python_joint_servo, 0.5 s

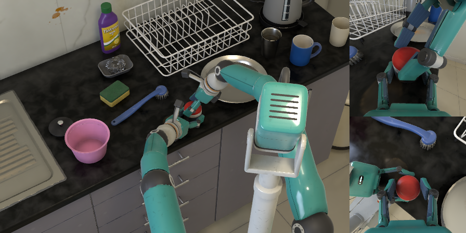R joints 8 52 61 4 45 -54, 706 -229 62, 39 32 -87, 63 -77 0, 60. L joints -19 85 46 81 31 62, 699 -231 19, 40 -84 -35, -90 -43 1, 61. Torso joints 534. Camera -433 519 1558, 57 -34 -75, -53 -85 -1
right.servo_j([0.134, 0.900, 1.066, 0.076, 0.785, -0.935])
right.gripper.move(0.060)
left.servo_j([-0.331, 1.483, 0.798, 1.412, 0.534, 1.088])
left.gripper.move(0.061)
torso.move(0.534)

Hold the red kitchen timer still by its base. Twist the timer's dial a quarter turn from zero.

right.servo_j([0.081, 0.836, 1.238, -0.198, 0.570, -0.364])
right.gripper.move(0.048)
left.servo_j([-0.333, 1.479, 0.803, 1.404, 0.529, 1.095])
left.gripper.move(0.048)
